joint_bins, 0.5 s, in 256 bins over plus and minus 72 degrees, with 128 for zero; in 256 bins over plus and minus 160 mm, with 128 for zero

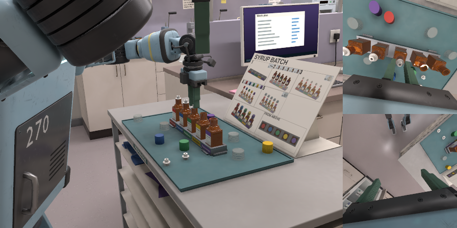R joints 126 18 -73 84 -69 115 -107, 425 -75 401, 0 0 -100, 0 100 0, 110. L joints 75 80 -57 107 -93 96 53, 394 471 134, 1 0 -100, 46 -89 0, 24. Torso joints 495. Base. Camera 424 -631 457, -10 95 -31, 100 9 -5

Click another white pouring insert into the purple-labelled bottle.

128 128 128 128 128 128 128 255 132 126 132 140 133 135 142 62 128 128 128 128
